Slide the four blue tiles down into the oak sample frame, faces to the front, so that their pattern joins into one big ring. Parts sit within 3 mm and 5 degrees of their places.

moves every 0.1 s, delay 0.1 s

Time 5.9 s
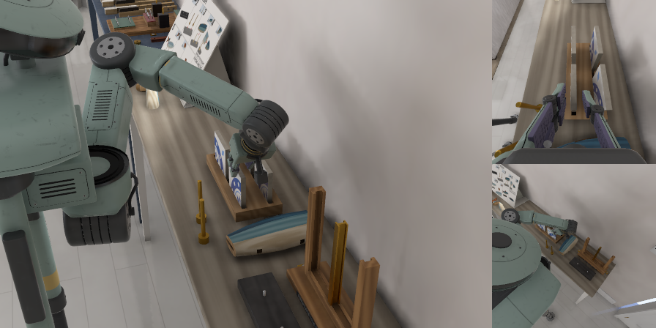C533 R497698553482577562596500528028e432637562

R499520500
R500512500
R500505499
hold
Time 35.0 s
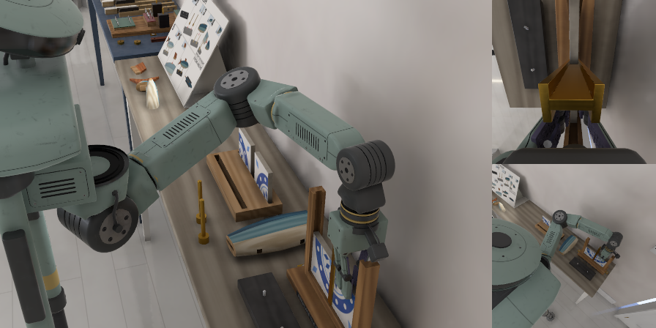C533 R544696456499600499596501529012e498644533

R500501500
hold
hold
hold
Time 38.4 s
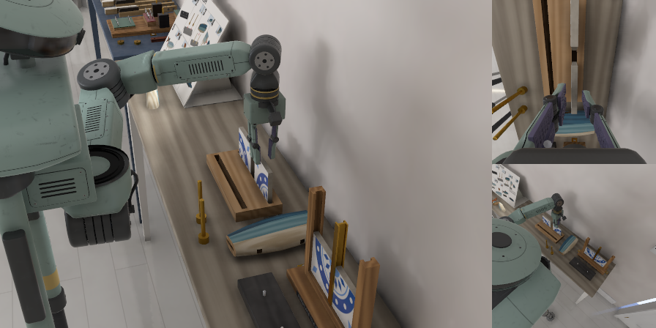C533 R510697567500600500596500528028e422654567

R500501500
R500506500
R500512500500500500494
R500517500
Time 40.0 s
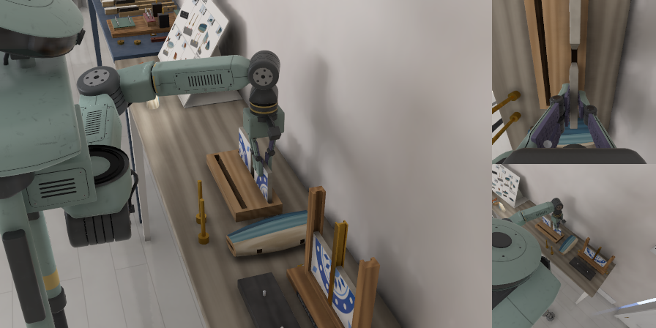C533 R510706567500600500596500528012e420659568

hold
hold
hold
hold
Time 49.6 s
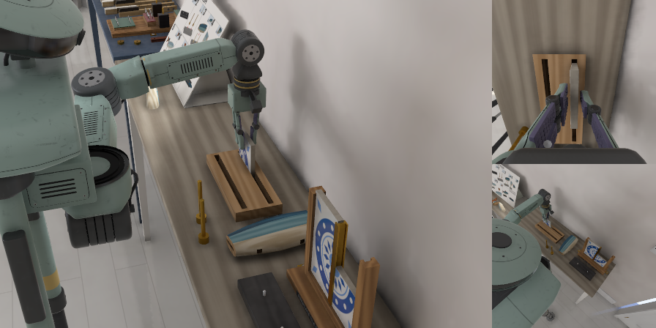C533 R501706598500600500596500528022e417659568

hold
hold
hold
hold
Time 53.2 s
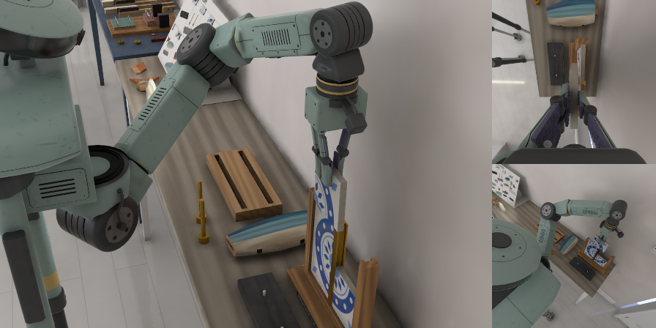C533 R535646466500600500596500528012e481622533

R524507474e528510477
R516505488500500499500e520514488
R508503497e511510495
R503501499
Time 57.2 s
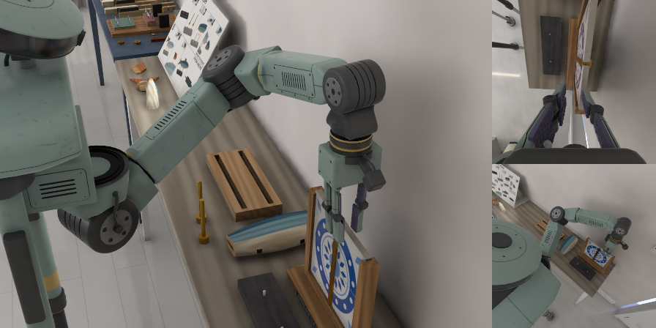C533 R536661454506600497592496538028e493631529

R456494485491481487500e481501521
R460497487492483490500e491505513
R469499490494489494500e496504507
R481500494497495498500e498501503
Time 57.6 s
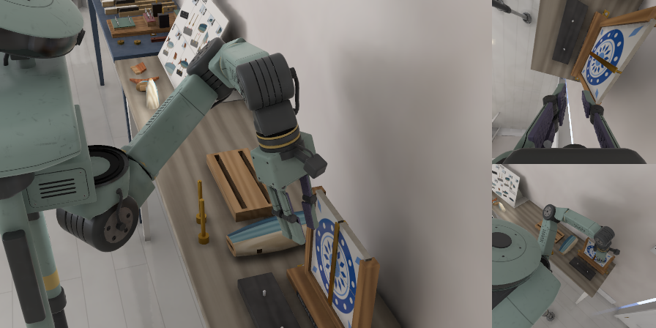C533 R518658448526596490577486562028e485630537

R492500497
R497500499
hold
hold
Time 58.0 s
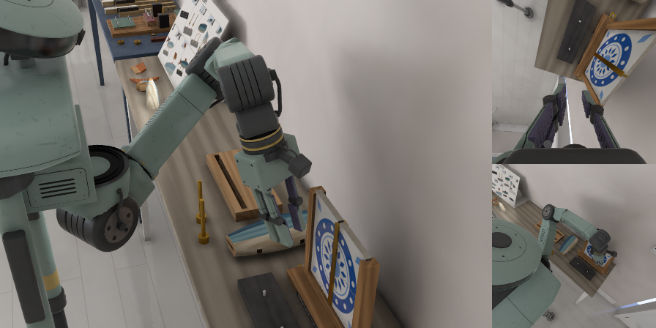C533 R514658447527596489575486564028e485630537

hold
hold
hold
hold
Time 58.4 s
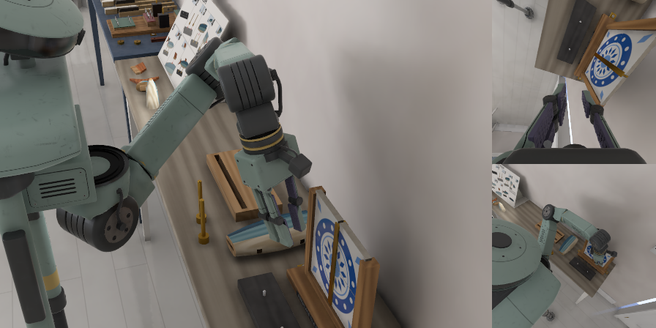C533 R514658447527596489576486564028e485630537

hold
hold
hold
hold
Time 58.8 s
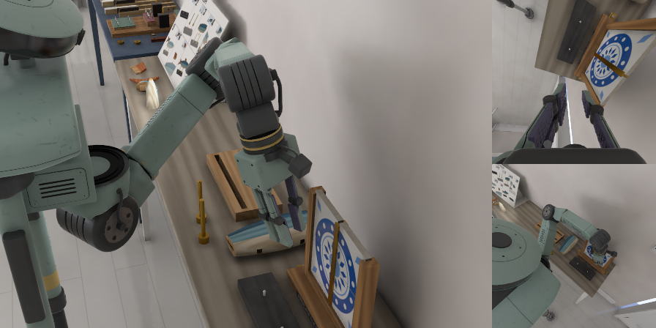C533 R514658447527596489576486564028e485630537

done
